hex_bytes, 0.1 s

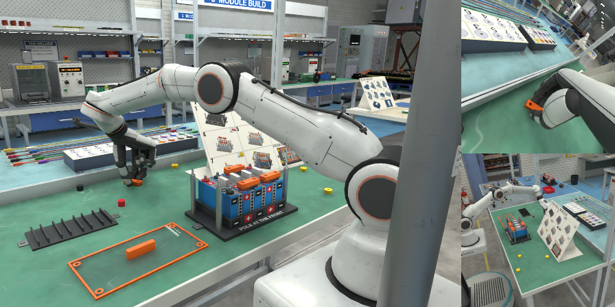R -318 417 1052, 0 100 0, 39 0 92, 14, tips 21 48 176, 33 83 178, 10 83 178, -14 57 90, -30 56 80. Base. Camera 438, 0 30 95, 100 -1 0

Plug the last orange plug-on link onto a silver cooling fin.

7D77EE7A98197FA7E3FFB800800800800800800800800800800800800800800800800800800
